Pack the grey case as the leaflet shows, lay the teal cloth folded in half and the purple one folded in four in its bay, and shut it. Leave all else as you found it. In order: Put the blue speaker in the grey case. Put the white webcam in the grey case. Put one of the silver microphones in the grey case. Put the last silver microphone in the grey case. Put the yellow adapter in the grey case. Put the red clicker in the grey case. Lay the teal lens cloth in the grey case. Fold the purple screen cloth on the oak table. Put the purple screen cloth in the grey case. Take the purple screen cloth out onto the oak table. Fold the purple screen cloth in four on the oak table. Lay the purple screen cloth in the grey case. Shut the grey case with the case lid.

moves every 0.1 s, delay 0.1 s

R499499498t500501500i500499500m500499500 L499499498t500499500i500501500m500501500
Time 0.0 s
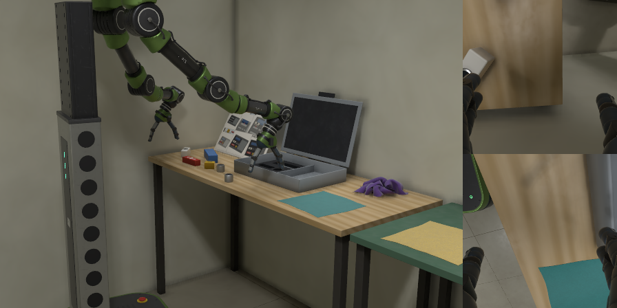C513 R537654835500600499589501545126t500425646i512574647m488574647e482568804 L412654994500600500411500455126t500575645i512426647m488426647e395577924

R499502496502497499500t500509500i500491500m500491500 Lt500491500i500509500m500509500
R500505493504491497500t500512500i500488500m500488500 Lt500488500i500512500m500512500
R499511486507482495500t500511500i500489500m500489500 Lt500489500i500511500m500511500
R498514479509473492500t500510499i500490499m500490499 Lt500489500i500511500m500511500
R493514471509466491500t500511500i500489500m500489500 L500498499t500489500i500511500m500511500
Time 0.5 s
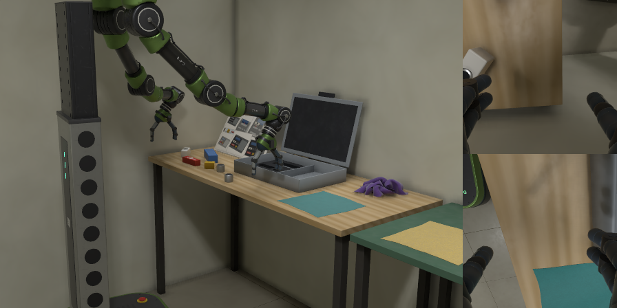C513 R537657832504600506580493559103t500439646i512559647m488559647e476574800 L412654993500600500410500455104t500561646i512440647m488440647e395577924

R487511465507462491500t500511500i500489500m500489500 Lt500489500i500511500m500511500
R481506460504461492500t500512500i500488500m500488500 Lt500498500i500502500m500502500
R475501457501461494500t500511500i500489500m500489500 Lt500488500i500509500m500509500
R470495453498461495500t500503500i500498500m500498500 Lt500499500i500501500m500501500
R465490449495461497500t500513499i500490500m500490500 Lt500488500i500510500m500510500
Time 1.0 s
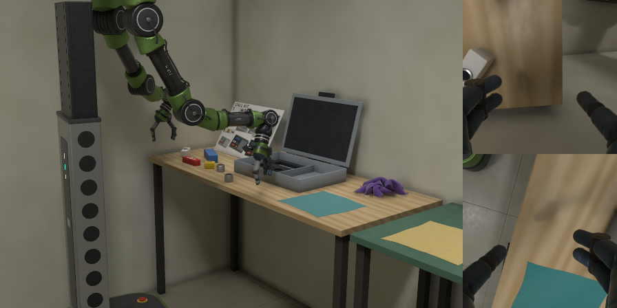C513 R530659817507598516537482591072t500455646i512544647m488544647e455590787 L412654993500600500411500455079t500548646i512452647m488452647e395577924

R461485446492463498500t500503500i500498500m500498500 Lt500499500i500501500m500501500
R459481445490466500500t500514498i500489499m500489499 Lt500501500i500500499m500500499
R461479449489470501500t500497500i500501500m500501500 Li500497500m500497500
R466479455489476502500 Li500498500m500498500
R474483465491482502500i500504500m500504500 Lt500502499
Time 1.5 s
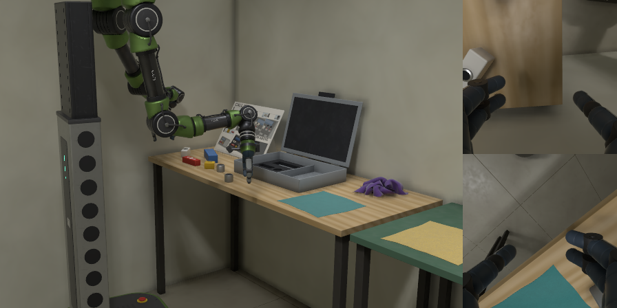C513 R514652795502600506491494599062t500460645i512539647m488539647e432597775 L412654993500600500411500455079t500548646i512452647m488452647e395576924

R482488476494488501500
R489493486496493501500
hold
hold
hold
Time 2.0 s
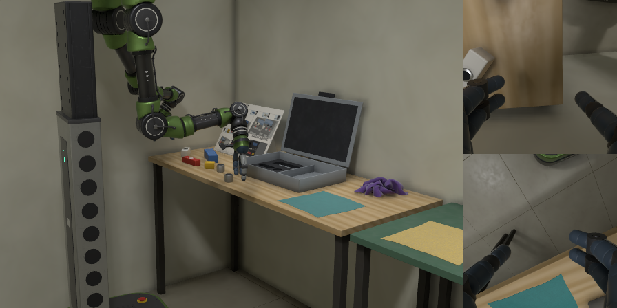C513 R510649789500600500480500598066t500458645i512541647m488541647e426597773 L412654994500600500410500455080t500549645i512452647m488452647e395576924

L499499498
hold
hold
R499500498
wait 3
B501500500
B506498499
B515496498
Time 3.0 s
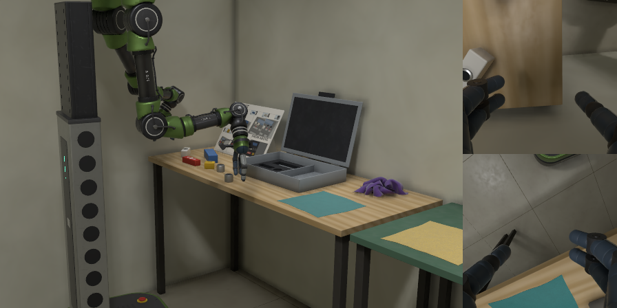C513 R510649789500600500480500598066t500458645i512541647m488541647e427597773 L412654993500600500410500455080t500549645i512452647m488452647e396577924

B525494498
R504501499 B534491497
B542489496
B548488495
B551487495
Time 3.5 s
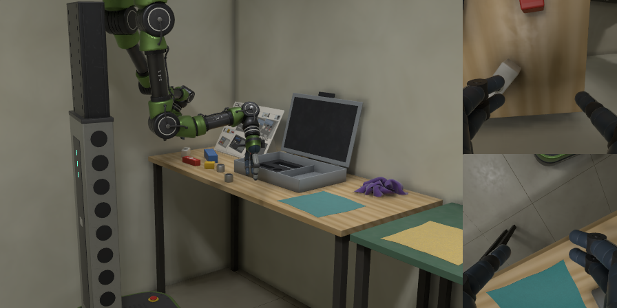C513 R527649791500600500481500598066t500458645i512541647m488541647e446597777 L432654997500600500410500456080t500549645i512452647m488452647e417576928

R499500499 B553486495
B553486495
B551486495
B547487495
B541489496
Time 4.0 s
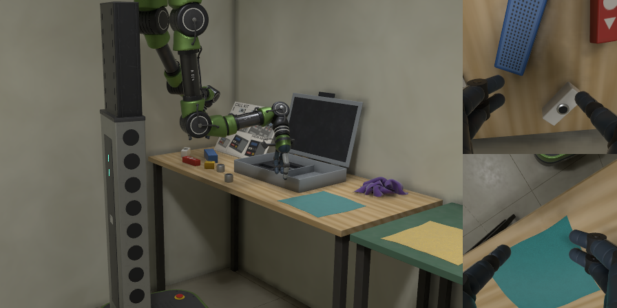C513 R555649794500600500483500599066t500458645i512541647m488541647e474597781 L464654999500600500409500458080t500549645i512452647m488452647e448577933

B534492496
B525494497
B515496498
hold
hold
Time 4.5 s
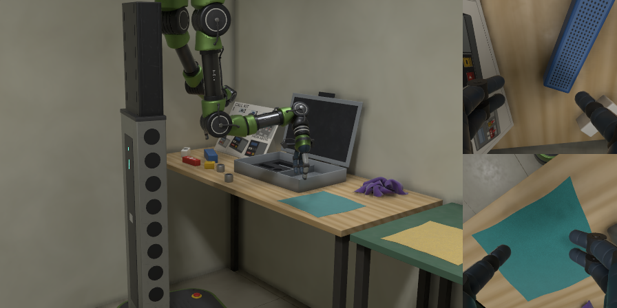C513 R570649795499600500484500599066t500458645i512541647m488541647e485597782 L481654999500600500409499459080t500549645i512452647m488452647e460577934

hold
hold
hold
hold
hold
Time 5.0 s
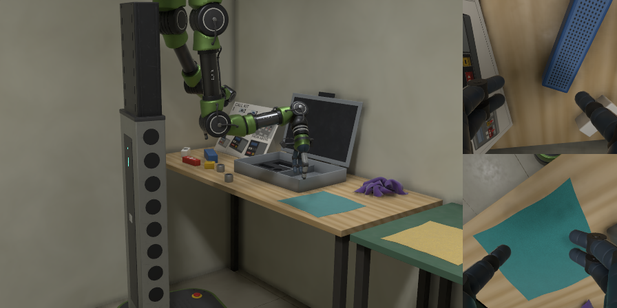C513 R569649795500600500484500599066t500458645i512541647m488541647e485597782 L480654999500600499409500459080t500549645i512452647m488452647e460576935

hold
hold
L497498490505505497500
L497497479509511495500
L494497460510516496500
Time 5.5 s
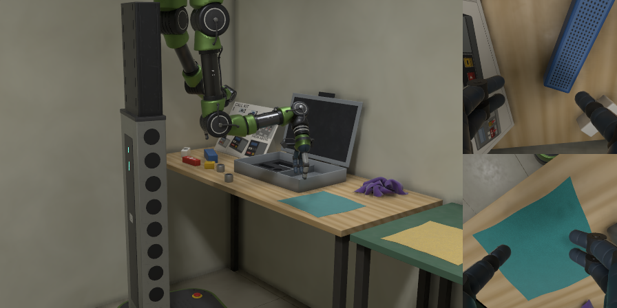C513 R569649795500600500484500599066t500458645i512541647m488541647e485597782 L480654999502600502408502462080t500549645i512452647m488452647e458581929

L492497447508519497500
L491501442505518499500
L492506447501514501500
L494513461498508503500
L496518476495503503500
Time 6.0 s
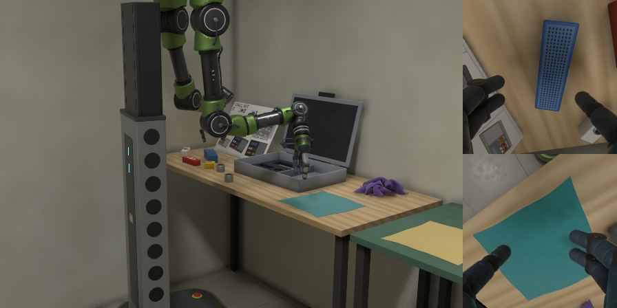C513 R569649795500600500484500599066t500458645i512541647m488541647e485597782 L477655983506599509402507484080t500549645i512452647m488452647e448594904

L498521487494500503500
L499521494493498503500
L499515497495497503500
hold
hold
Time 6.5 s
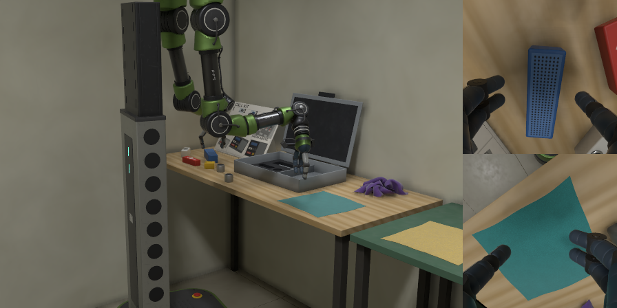C513 R569649795500600500484500599066t500458645i512541647m488541647e485597782 L477663978501600502401501483080t500549645i512452647m488452647e450593907

L499499499500500500500
hold
hold
L497505502t500491500i500508500m500508500
L495512504499499500500t500487500i500512500m500512500
